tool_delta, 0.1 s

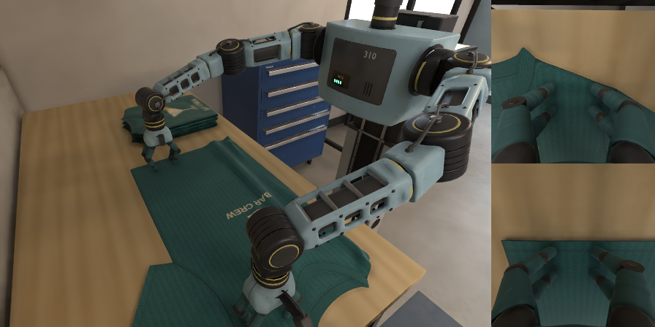R -280 530 759, 0 100 0, 84 0 54, 47, tips 18 -31 131, 19 32 131, -19 32 131, -19 -32 131. L 41 530 255, 0 100 0, -84 0 -54, 47, tips 19 31 131, 19 -32 131, -19 -32 131, -19 32 131. Base. Camera 546, 0 58 82, 100 0 0

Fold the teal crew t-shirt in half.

R500504502500500500491t500505500i500495500m500495500r500505500 L500496502500500500492t500495500i500505500m500505500r500495500 B500500500
